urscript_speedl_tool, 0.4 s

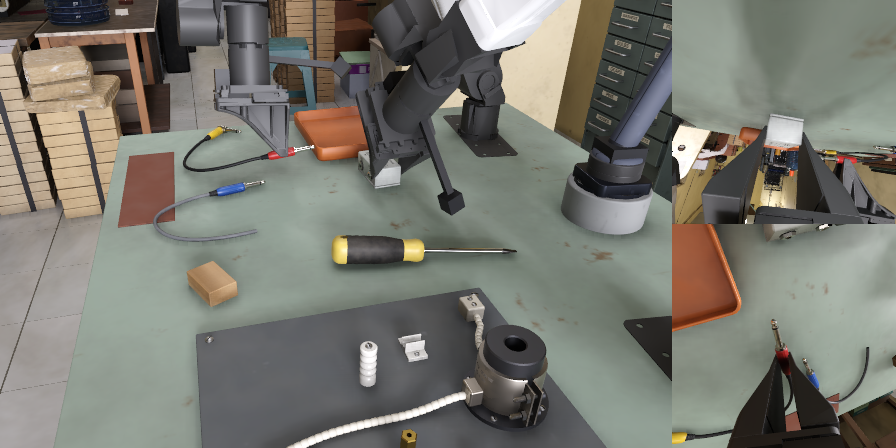R -79 316 759, 1 96 -29, 27 -28 -92, 11. L 74 331 713, -25 70 68, -94 -1 -34, 40. Camera 1157, 0 51 86, 100 0 0

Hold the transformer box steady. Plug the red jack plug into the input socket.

speedl(in_tool([0.122, 0.048, 0.071, -0.40, 0.04, -0.04]), a=5) # right
rq_move(250) # right
speedl(in_tool([0.000, 0.000, 0.000, 0.00, 0.00, 0.00]), a=5) # left
rq_move(155) # left
